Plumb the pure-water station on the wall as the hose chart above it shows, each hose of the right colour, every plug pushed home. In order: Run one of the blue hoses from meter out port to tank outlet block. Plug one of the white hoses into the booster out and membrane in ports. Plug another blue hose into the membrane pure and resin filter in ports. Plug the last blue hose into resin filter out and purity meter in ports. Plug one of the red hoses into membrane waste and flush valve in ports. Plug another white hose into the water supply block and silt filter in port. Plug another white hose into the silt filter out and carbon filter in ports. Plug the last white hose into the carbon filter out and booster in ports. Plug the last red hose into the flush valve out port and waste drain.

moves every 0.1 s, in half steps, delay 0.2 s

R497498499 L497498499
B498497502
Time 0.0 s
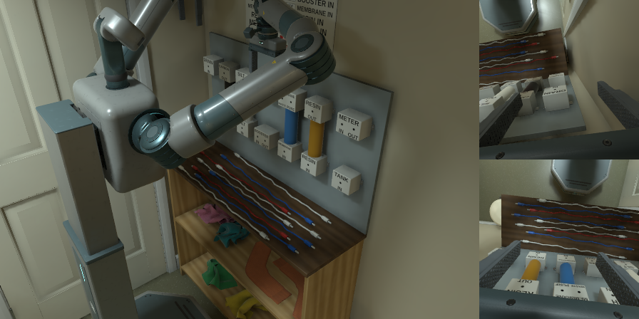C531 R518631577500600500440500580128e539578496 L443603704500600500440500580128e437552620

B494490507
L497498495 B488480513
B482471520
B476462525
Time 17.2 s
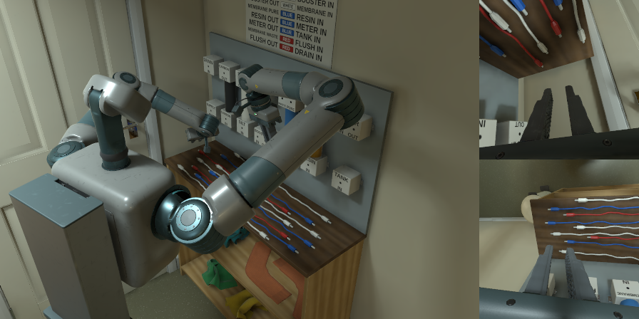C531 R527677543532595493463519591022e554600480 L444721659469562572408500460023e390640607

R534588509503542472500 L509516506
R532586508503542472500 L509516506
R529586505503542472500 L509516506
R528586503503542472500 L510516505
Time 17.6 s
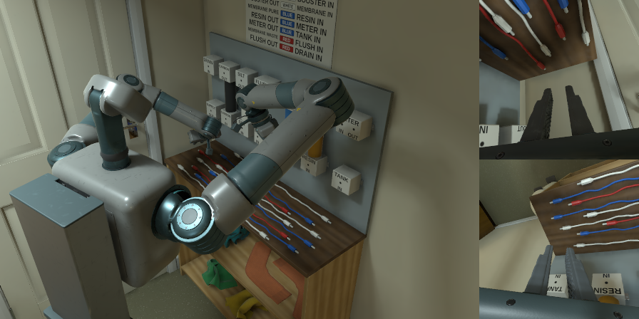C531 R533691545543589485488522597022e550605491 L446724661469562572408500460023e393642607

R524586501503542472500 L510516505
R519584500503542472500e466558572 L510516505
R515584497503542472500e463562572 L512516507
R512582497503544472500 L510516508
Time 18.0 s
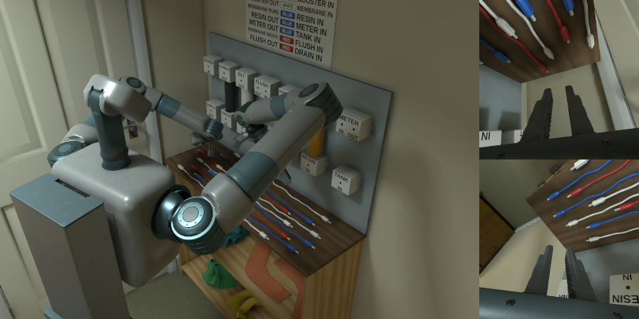C531 R538705546552582474515521597022e545613502 L448727662469562572408500460023e395644607

R507582496503544472500 L510514508
R504582495504542473500 L512514507
R501582494504542473500 L512516507
R502582496504540473500 L514518507
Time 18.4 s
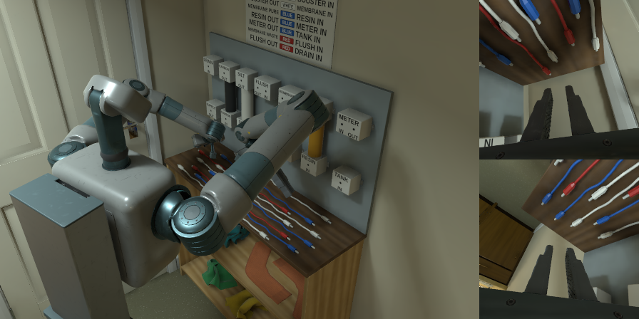C531 R540719546556574462541516590022e539624513 L449730664469562572408500460023e397646607

R510578505503538475500 L521524515
R523576516503532479500 L535532525502502499500
R547570532501524483500 L552542540
R565568546501518487500 L569554551
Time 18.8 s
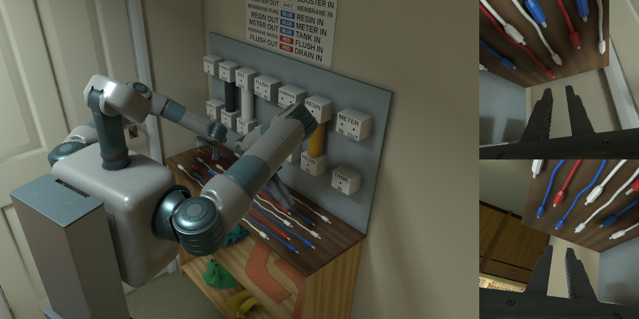C531 R540732547556566450562507578022e534638521 L452734666469562572408500460023e401650607

R580562553502512492500 L578558557
R582556556503510493500 L579558556
R572544544501506494500e479594511 L567546547
R552532533501504494500 L549534535
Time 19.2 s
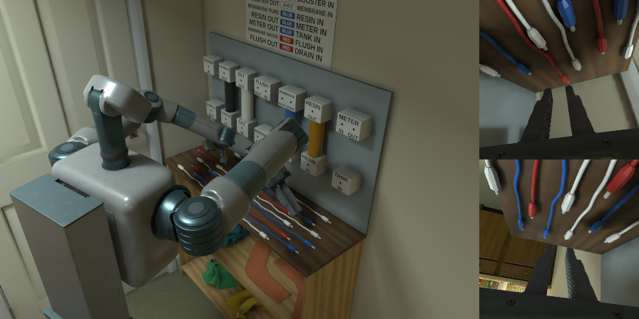C531 R550743554554562443571503571022e530652525 L462742674469562572408500460023e414660602

R531518515 L529518519
hold
R506500501
hold
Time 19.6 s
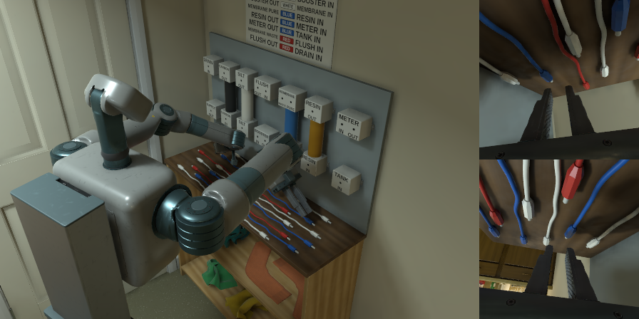C531 R559748559554561442573501568022e528662526 L470748680469562572408500460023e422667598

hold
hold
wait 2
R499496496
hold
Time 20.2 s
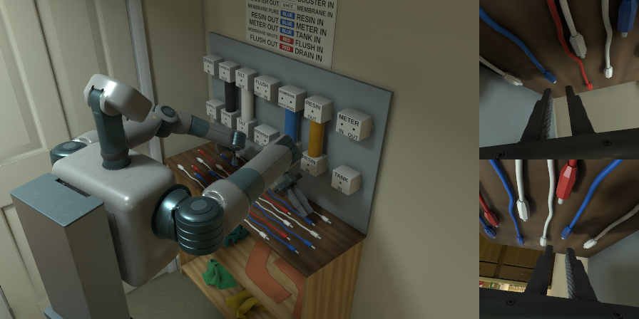C531 R559749560554561442573500569022e528662526 L471748680469562573408500461023e422667598

R499496496
hold
hold
R502506499506500506500 L502504503497498499500
R504514502511500510500 L507512510494498499500
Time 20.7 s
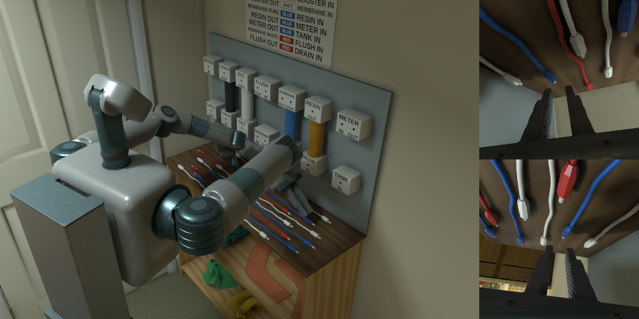C531 R559748560554561442573500569022e528661526 L471748680469562573408500461023e422667598

R507524507517500515500 L514520517491498497500
R508532509519500519500e536510474 L516526521487498494500
R507536507518500517500e535516473 L511530517483498492500
R504536502517500515500e534522475 L505532508479500490500
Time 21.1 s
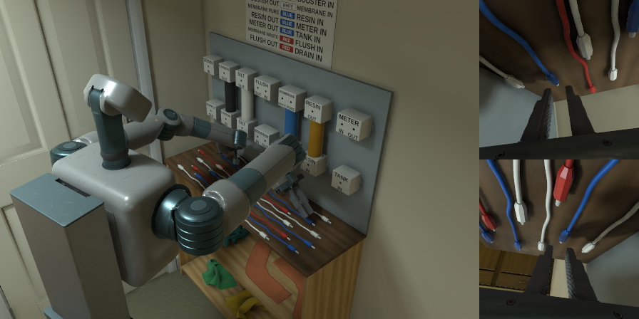C531 R560752561550568447573500569022e532660523 L472751683469565569408500460023e427671595

R503532501512500511500e523524480 L499530503479500490500
R501526497510500508500 L497526499482500490500
R499516498
R499508498
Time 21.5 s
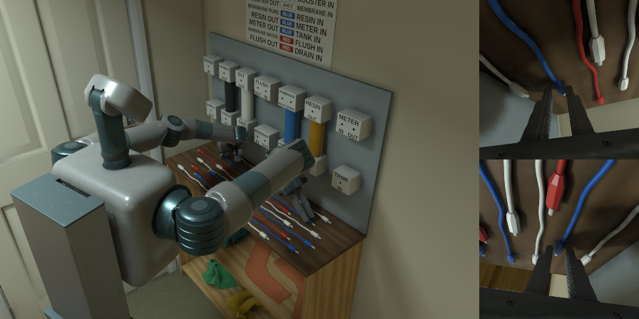C531 R561757562545576453573500569022e538663520 L473757685472574561409499459023e429676593

hold
hold
R498498497500500500478 L497498495500500500477
hold
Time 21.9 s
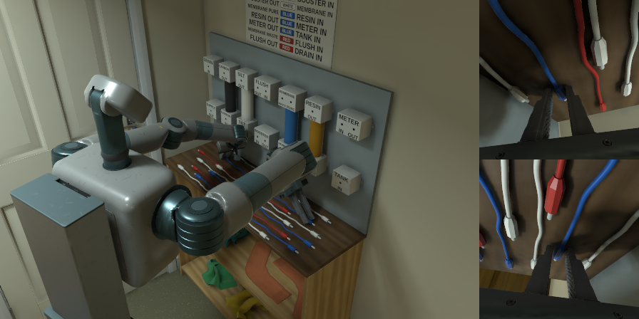C531 R561758562544577454573500569022e538663519 L473758685473576559409500459023e430677592

hold
hold
R501498497
hold
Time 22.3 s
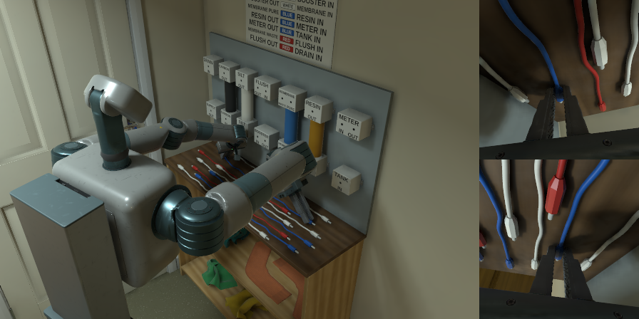C531 R561758562544577453573500569014e538663519 L473758685473576559409500459015e430677592

hold
R497488495499500498500 L495486492503500501500
R490476492496500498500 L490474488506500501500
R479460483495498496500 L479458478508502505500
R465450472 L465446468509502503500
R454438463497494499500 L454438456506506501500
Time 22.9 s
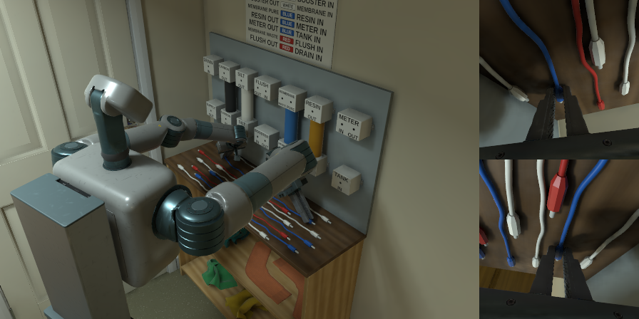C531 R560756561545576452572500569014e539661519 L473756684473574561409500459015e426674595

R449428454499490503500 L449432447501510497500
R448414450499480506500 L458416439495518489500
R449396447494470506500 L455408431488526489500
R458386451489462505500 L471408426485534488500e376408530
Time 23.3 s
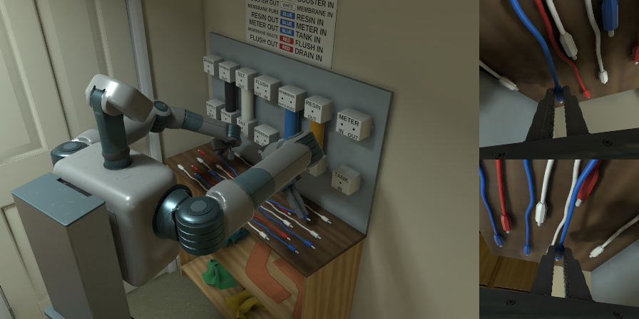C531 R552745555548576455568500573014e543650515 L466746677476573564407501464015e410660604

R473382451487460502500 L494414421485536488500
R493384445487462502500 L520428410487536487500
R518388436488464500500 L552448400491532489500
R536392427488468500500 L577464391493530490500
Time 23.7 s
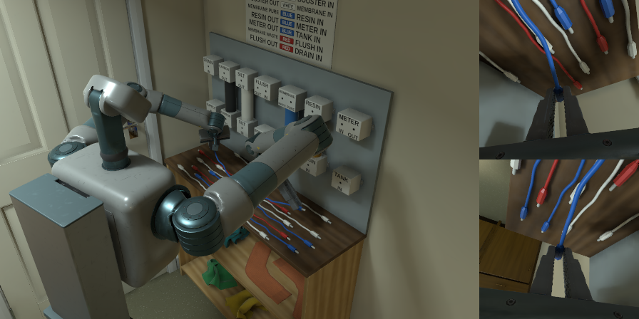C531 R547727547556574462551505586014e547635509 L463733665493578562402506482015e391646608

R548396423488470500500e541414416 L592476385496528493500
R551398421488472500500 L598482384496526493500
R551398424490474499500 L599486381496524493500
R549400425491474501500 L597486382497524492500
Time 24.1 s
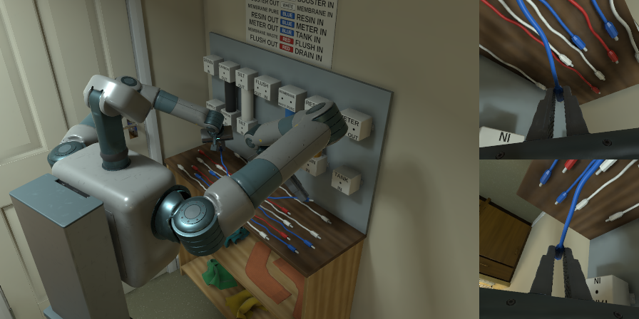C531 R553711536562573469534511593014e554620496 L477728647507580560401510498015e393642607

R547400426491474501500 L598486379496526491500e562494486
R545402426491472501500 L595486379497526492500
R545402426490472499500 L595484379497526492500
R544404428490474499500 L594484377497524492500
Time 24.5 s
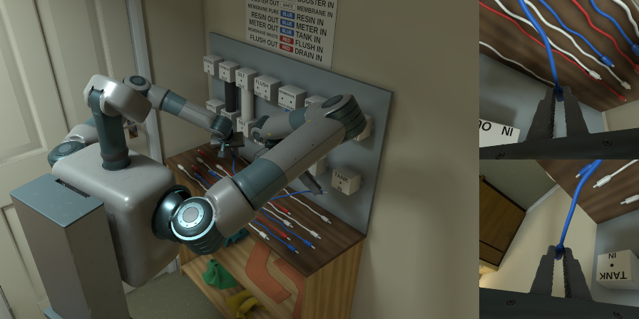C531 R561695525565572476520515597014e560609478 L492726629518580557402514511015e402641605

R542404429490474499500 L592484378497524492500
R541406431493474500500e514462374 L590484377497524492500
R539404432493474500500 L590482377496524493500
R537404433493474500500 L589482376496524493500
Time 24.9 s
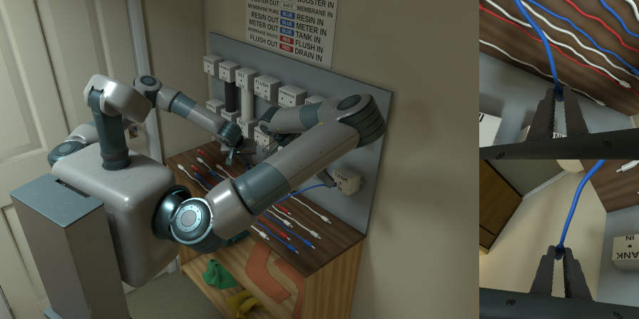C531 R569680513568571483504520598014e564602458 L508724610528580553405518524015e413641602

R535406432490474499500 L587482374496524491500e573496465
R535408432490474499500 L586482375496524491500e575496461
R533408433492474498500 L586482375497524492500e574498459
R535410439492474498500 L585478378497526492500
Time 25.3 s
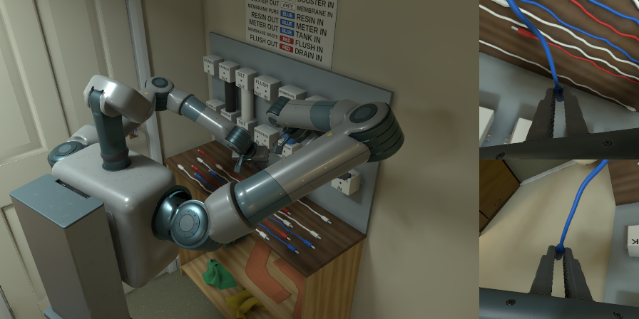C531 R575665503570571490490524597014e565599436 L522721590538580547409523536015e426640596

R538418449492472498500 L589476380497528492500
R543430463490468499500 L595472386496530491500
R547444481490464499500 L602466393495532489500
R551454493488462500500 L608460399495534489500
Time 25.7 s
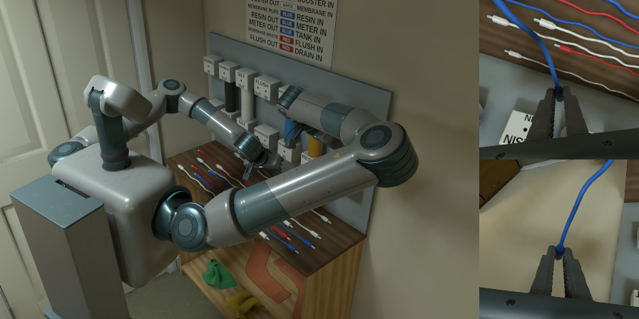C531 R581652494571570498475528593014e566602417 L537718570548579539416526548015e437640589

R553460501487460499500e505536442 L609454400496536486500
R554466506487458499500e505536449 L609454403496538486500
R554470510489460498500e508540457 L606456410496536486500
R550478515490464499500e514544474 L598464427495532489500
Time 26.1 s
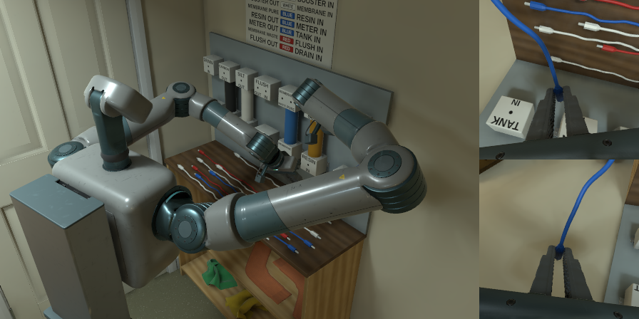C531 R590646494570571509455534583014e566607407 L555712554558577527429532562015e446640582

R550488522493474500500e516540492 L586476456497524492500
R545496525496484501500 L568488484498516494500
R535500525499492498500 L547496503
R521500517 L527498509
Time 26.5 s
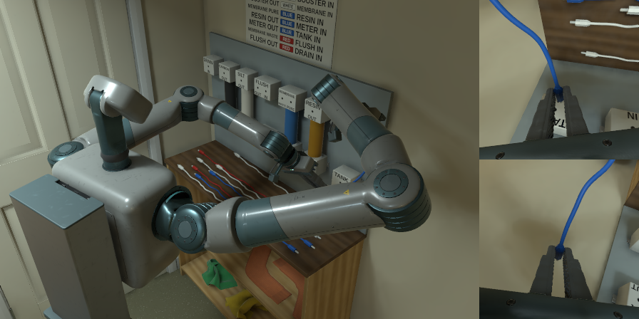C531 R599644496567572517442537573014e568613404 L570708545565574516440536571015e453641575

hold
hold
hold
R497498499
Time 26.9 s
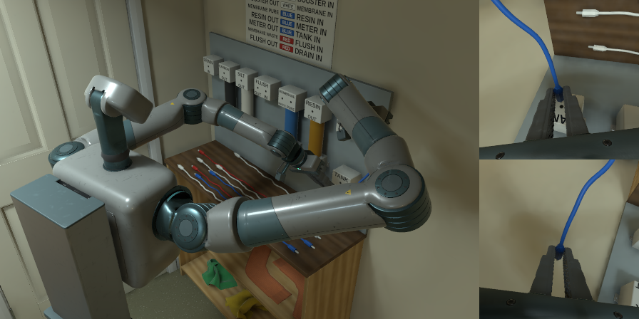C531 R602644499568571518441538572014e569614405 L574708546566574515442537572015e454642574

hold
hold
hold
R494496499 L496496501
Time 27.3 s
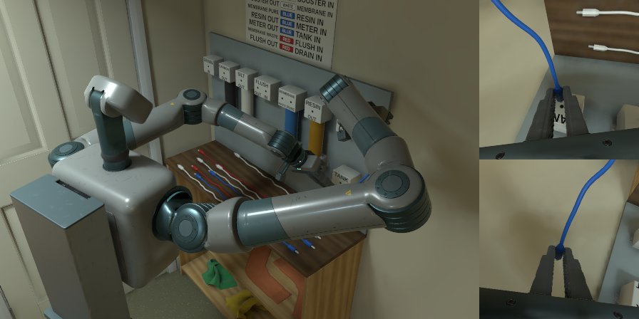C531 R602644499568571518441537572014e569614405 L574708546566574515442537572015e454643574

R493496500 L494496502
hold
R494496502
hold
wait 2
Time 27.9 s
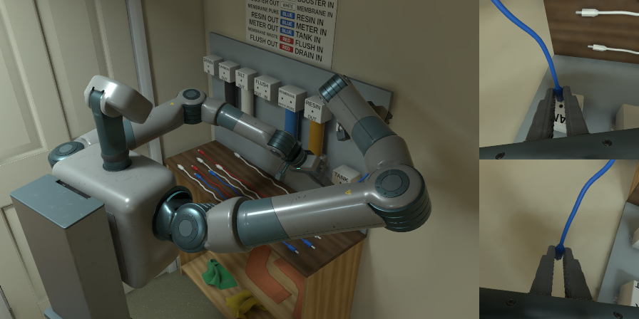C531 R602644499568571518441537572014e569614405 L573708547566574515442537572015e454642575

R496498501500498500500 L505496504501500497500
L512496507
L517496511502500496500
L518498512
R496496498 L516498514
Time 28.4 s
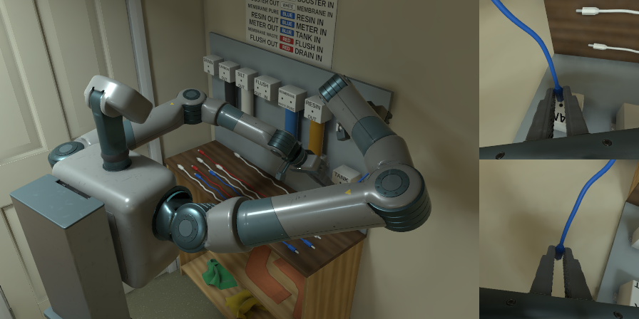C531 R602644499567572518441537571014e569614405 L575708548566573515442538572015e455643574

L516498514
L515496512
L512496511
L508496509
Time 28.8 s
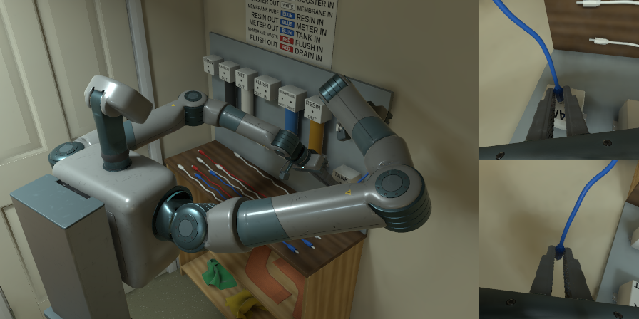C531 R602644499567572519441537571014e569614405 L578708550567573516442537573015e456644573

hold
L504496507
hold
hold
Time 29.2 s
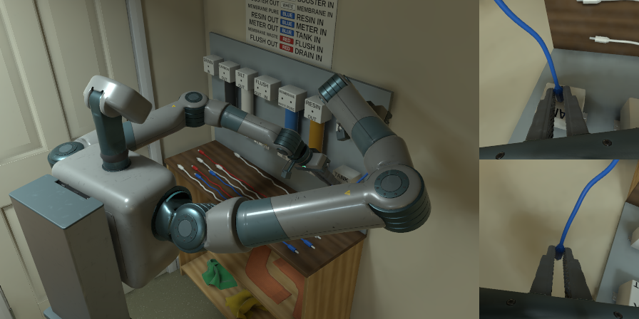C531 R601644499567571519441537571014e569614405 L579708550566573515442537572015e456644572

hold
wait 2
L504494509
L507494515502498496500
L510494522
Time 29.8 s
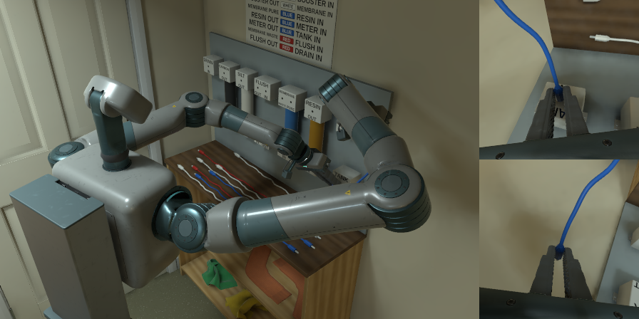C531 R602644499567572519441537571014e569614405 L579708551567573516442537573015e456644572

L512494526505496497500
L513494527
L511494524503496498500
R499500503 L503494512501498497500
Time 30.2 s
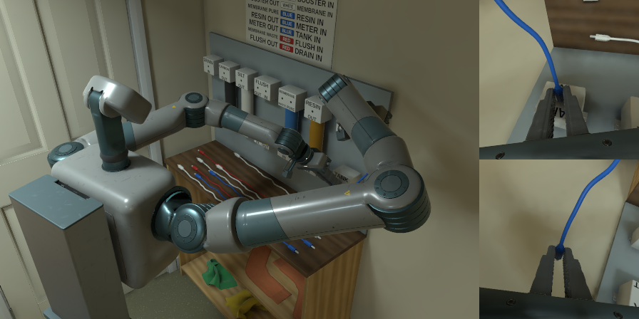C531 R601644499567571519441537571014e569614405 L580708551566573515442537573015e457645572

L496494498
L494496494499500498500
hold
hold
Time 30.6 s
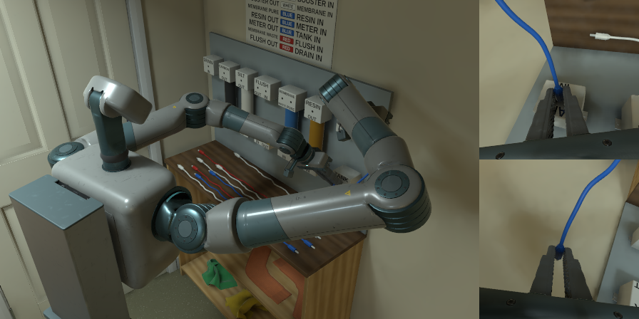C531 R602644499567572519441537571014e569614405 L581708552567573516442538572015e457645572

hold
hold
hold
hold
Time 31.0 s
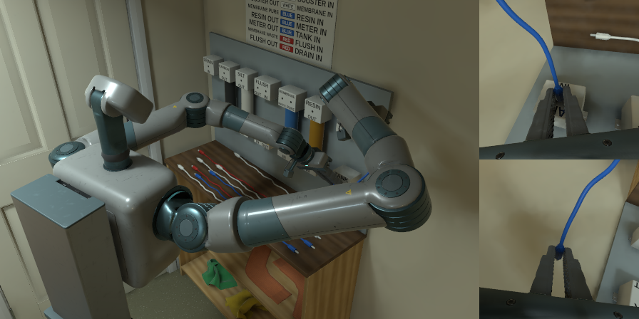C531 R602644499567572519441537571014e569614405 L581708552567573515442538572015e457645572

L496494501
L498494504502500499510
hold
hold
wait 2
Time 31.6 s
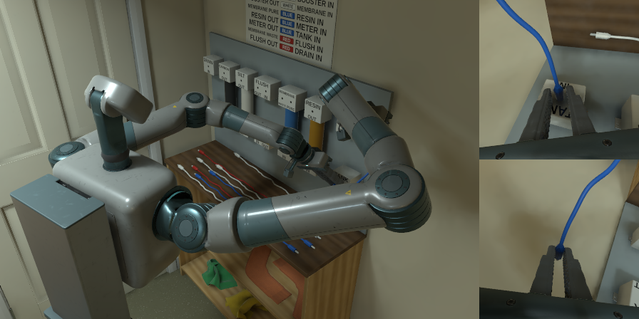C531 R602644499567572519441537571014e569614405 L581707552567573516442538572025e457645572

hold
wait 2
L492488498
L484478501
R492498505 L465464508500498500500
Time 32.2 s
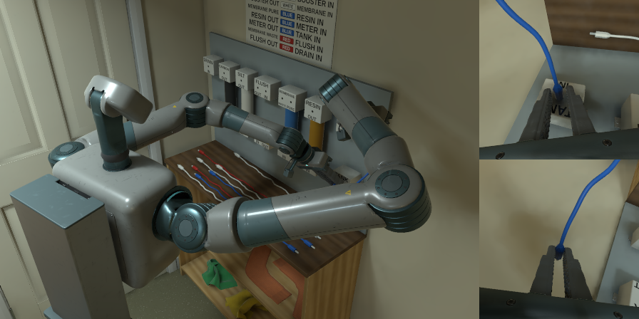C531 R602644499567572519441537571014e569614405 L581708552567572516442538572025e457644572

R486498511 L443456515500496500500
R479500523 L416452526500494500500
R472502535 L396454534500492500500
R466504543 L381460544500490500500
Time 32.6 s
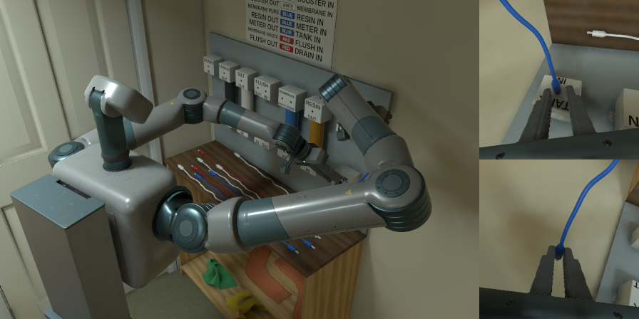C531 R601644500567572519441537571014e569613406 L575702554567572517441538572025e451639577

R462506551 L371464548498488501500e408458564
R458506556 L366470551498484501500
R453506564 L363476551499480503500
R445508574e491456585 L361484550499472503500
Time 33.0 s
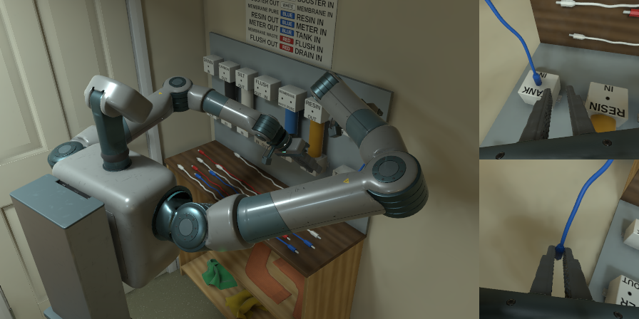C531 R596645507567572518441538571014e569608414 L557696561566572521438538568025e436632588

R439510585e487454597 L360490548499466503500
R434512593e482454607 L357494548500462500500
R432514594e479460611 L355498549500460500500
R434514593 L359500547501462502500
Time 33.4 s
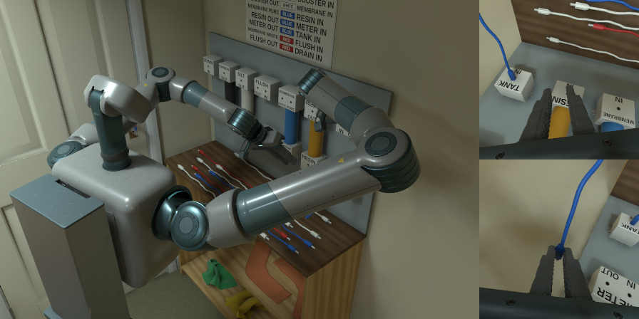C531 R588647519568571518441538571014e567601428 L536693569562572530428538558025e422628595

R441516589 L367498541499464503500
R460518578 L392498532499470503500
R480520565 L420500521501476502500
R499516546 L453500512
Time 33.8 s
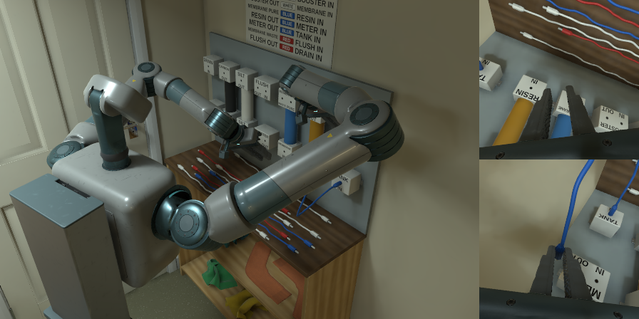C531 R579650534568572518441538571014e563596444 L514693576555572542418538543025e411626599

R509510528
R509504513
L494498499
hold
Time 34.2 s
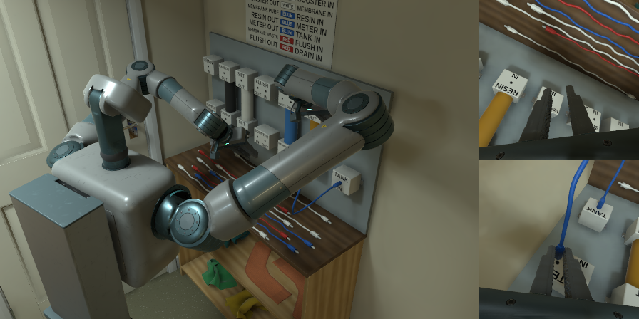C531 R578652542567572518441538571014e563597450 L506693578551572546415538536025e409626600

hold
hold
hold
hold
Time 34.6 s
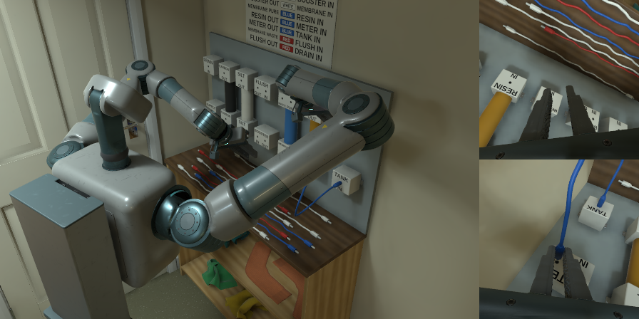C531 R579652542567572519441537571014e563597450 L506693578551572547414537536025e409626600

hold
R498498497 L499498498
hold
hold
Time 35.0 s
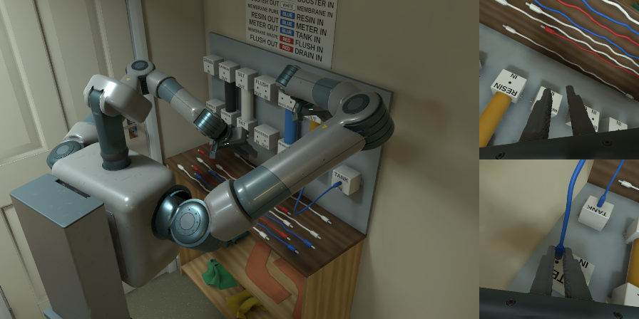C531 R579653542567572518441537571014e563597450 L506693578551572547414537536025e409626600

hold
R497498499
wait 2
R499498503502502499500
R503500508
R508500512501502497500
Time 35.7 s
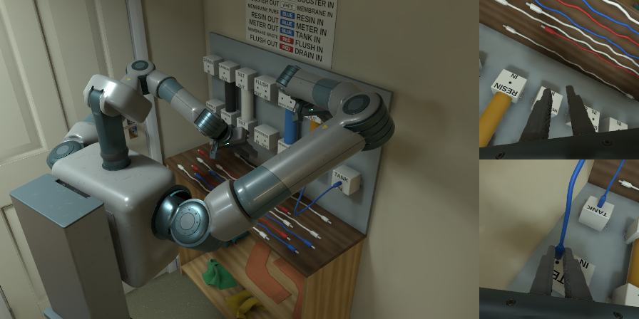C531 R579653542567571518441537571014e563597450 L506693578551572546414537536025e409626600

R511500514
R514498515
R516498514
R515498512
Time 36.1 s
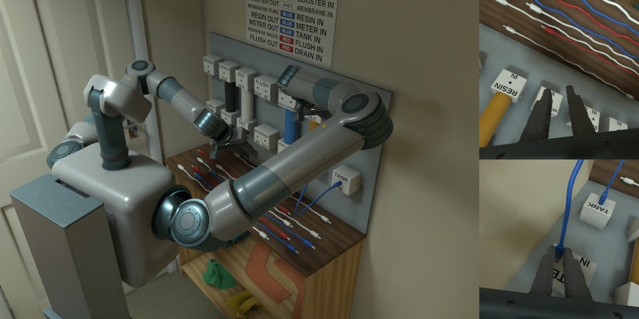C531 R581653544568571518442538572014e563598452 L506693578551572546414537536025e409626600

R513498513
hold
hold
R503498505502498499500
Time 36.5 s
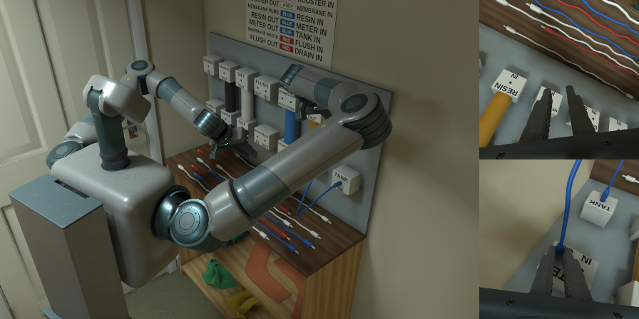C531 R583653546568571517442538572014e563598453 L506693578551572547414537536025e409626600

hold
hold
R510498508503498498500
R515498512504498495500
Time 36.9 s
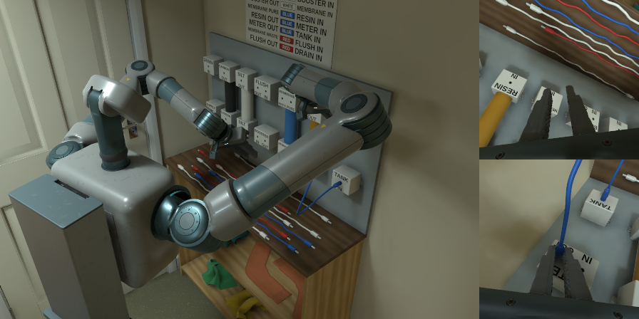C531 R583653546568571518442538572014e563599453 L506693578551572547414537536025e409626600

R519496514506498494500
R521496517
R521496517
R515496512503498498500
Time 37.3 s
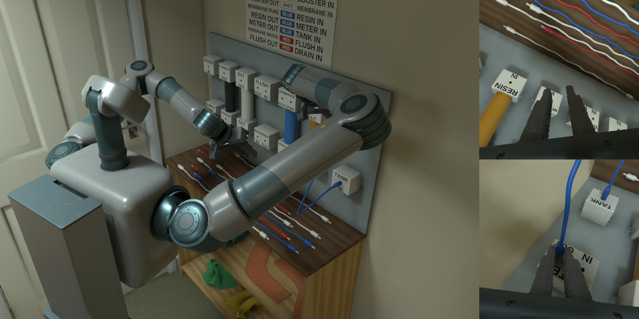C531 R584653547568571518442538572014e564599454 L506693578551572547414537536025e409626600

R508498505503498498500
R499500498502498499500e498496494 L501502502
R497500495
R495500496
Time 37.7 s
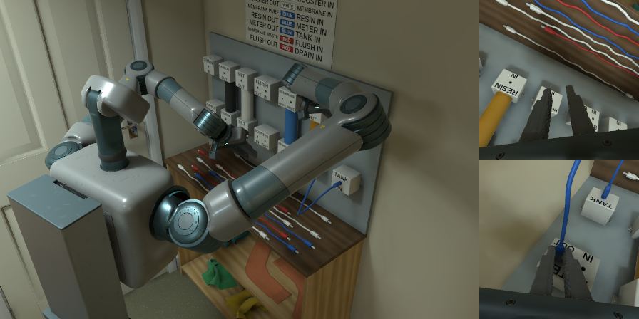C531 R584653547568571518442538572014e563599454 L506693578551572547414537536025e409626600

R495500496
hold
hold
R497498499
